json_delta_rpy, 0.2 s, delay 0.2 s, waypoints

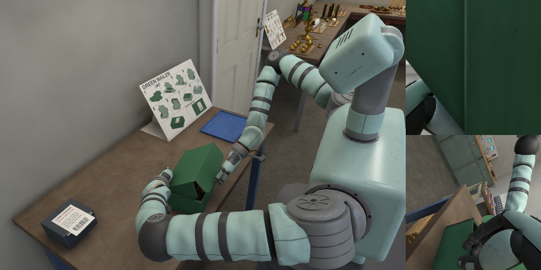R 385 -67 96, 36 19 -91, 8 97 23, 8, tips 12 28 104, 18 50 106, 3 49 105. L 604 9 64, 66 -27 -70, 9 96 -28, 22, tips 13 -22 104, 18 -57 106, 4 -57 105. Base. Camera 105 578 804, 39 -71 -58, -88 -48 0

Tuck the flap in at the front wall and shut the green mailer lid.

{"right": {"position": {"x": 26.3, "y": 3.4, "z": -0.1}, "rotation": {"roll": -0.9, "pitch": 5.8, "yaw": 0.1}, "grip": 0.12, "thumb": {"thumb_x": 0.0, "thumb_y": -0.4, "thumb_z": 0.1}, "index": {"index_x": 0.0, "index_y": -0.1, "index_z": 0.0}, "middle": {"middle_x": -0.2, "middle_y": 1.5, "middle_z": 0.4}}, "left": {"position": {"x": 0.2, "y": 0.4, "z": -0.4}, "rotation": {"roll": -0.1, "pitch": -0.3, "yaw": 0.0}, "grip": 0.26, "thumb": {"thumb_x": 0.4, "thumb_y": 0.0, "thumb_z": 0.0}, "index": {"index_x": 0.0, "index_y": -0.8, "index_z": -1.0}, "middle": {"middle_x": 0.1, "middle_y": 0.4, "middle_z": 0.0}}, "base": {"forward": 0.6, "left": -0.4, "turn_left": 0.0}}
